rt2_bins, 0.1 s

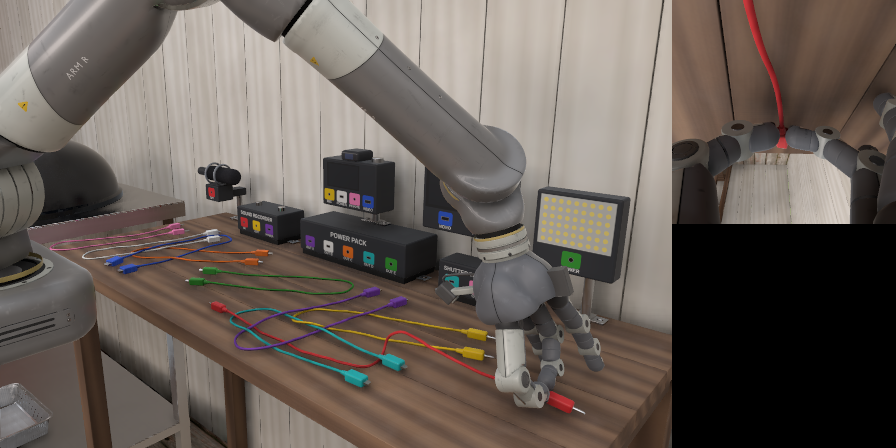R 489 -548 25, 10 -32 -94, 99 8 7, 5, tips 0 -16 159, 30 95 176, 0 12 160, -30 95 176. Base. Camera -116 -783 392, 70 67 -25, 69 -72 0

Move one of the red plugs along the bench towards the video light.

0 128 128 126 128 128 128 255 128 128 128 128 128 128 128 128 128 128 128 128 128 128 128
